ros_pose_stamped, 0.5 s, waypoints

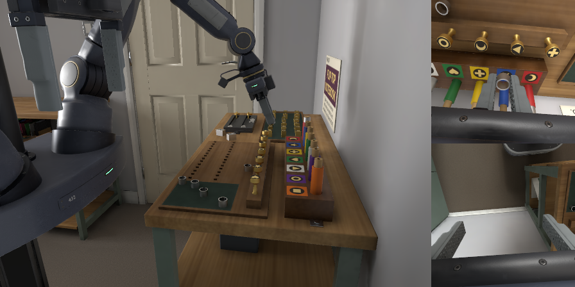R 377 -252 1091, 0 0 -100, 0 100 0, 110. L 553 302 926, 37 -1 -93, 0 100 -1, 18. Base. Camera 589 -552 1136, -21 92 -32, 98 21 -3
right_pose: {position: {x: 0.3766, y: -0.2519, z: 1.0911}, orientation: {x: -0.001, y: -1.000, z: 0.000, w: 0.001}}
right_gripper: {position: 0.1100}
left_pose: {position: {x: 0.5531, y: 0.3018, z: 0.9256}, orientation: {x: 0.000, y: 0.982, z: -0.003, w: 0.190}}
left_gripper: {position: 0.0181}
base: {forward: 0.0000, left: 0.0000, turn_left: 0.000}

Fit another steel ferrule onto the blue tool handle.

right_pose: {position: {x: 0.3768, y: -0.2518, z: 1.0911}, orientation: {x: -0.001, y: -1.000, z: 0.001, w: 0.001}}
left_pose: {position: {x: 0.6447, y: 0.3101, z: 0.9517}, orientation: {x: 0.000, y: 0.959, z: -0.002, w: 0.284}}
left_gripper: {position: 0.0101}
